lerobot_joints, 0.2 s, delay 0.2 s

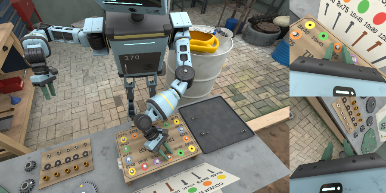R joints 100 110 -73 129 89 -71 120, 344 -498 267, 43 0 -90, 89 -16 42, 33. L joints 98 -3 -97 52 -142 90 105, 671 82 132, 54 52 -66, 69 -73 -1, 27. Torso joints 464. Base. Camera 886 -35 838, -64 5 -77, 10 99 -2
{"right_j1.pos": 100.0, "right_j2.pos": 110.2, "right_j3.pos": -72.9, "right_j4.pos": 129.2, "right_j5.pos": 89.3, "right_j6.pos": -70.9, "right_j7.pos": 120.2, "right_grip.pos": 30, "left_j1.pos": 98.0, "left_j2.pos": -2.8, "left_j3.pos": -97.1, "left_j4.pos": 52.0, "left_j5.pos": -142.2, "left_j6.pos": 89.5, "left_j7.pos": 104.7, "left_grip.pos": 25, "t1.pos": 464.4, "forward.pos": 0.0, "left.pos": 0.0, "turn_left.pos": 0.0}

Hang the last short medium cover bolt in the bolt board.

{"right_j1.pos": 100.0, "right_j2.pos": 110.2, "right_j3.pos": -72.9, "right_j4.pos": 129.2, "right_j5.pos": 89.3, "right_j6.pos": -70.9, "right_j7.pos": 120.2, "right_grip.pos": 30, "left_j1.pos": 99.5, "left_j2.pos": -1.1, "left_j3.pos": -96.5, "left_j4.pos": 55.9, "left_j5.pos": -141.6, "left_j6.pos": 91.8, "left_j7.pos": 105.0, "left_grip.pos": 25, "t1.pos": 464.5, "forward.pos": 0.0, "left.pos": 0.0, "turn_left.pos": 0.0}
